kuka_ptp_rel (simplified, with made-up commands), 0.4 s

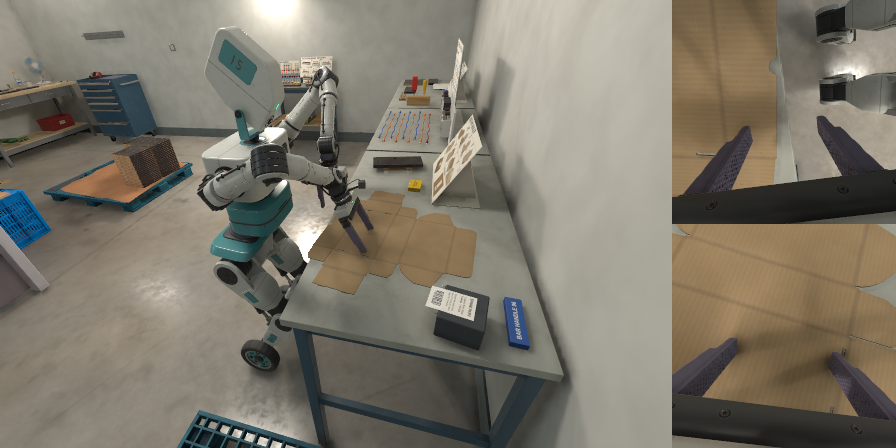R joints 122 18 -126 113 -100 56 96, 494 -67 19, 46 1 -89, 3 -100 0, 128. L joints 141 19 -131 128 121 -51 172, 322 99 39, 5 0 -100, -100 -3 -5, 90. Torso joints 279. Base. Camera 687 -944 699, -27 78 -57, 96 29 -6

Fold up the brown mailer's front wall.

R: PTP_REL {A1 1.82, A2 0.79, A3 1.29, A4 1.67, A5 1.57, A6 1.29, A7 -0.14}
L: PTP_REL {A1 -0.82, A2 5.87, A3 -1.91, A4 0.94, A5 -3.43, A6 -1.89, A7 -10.26}
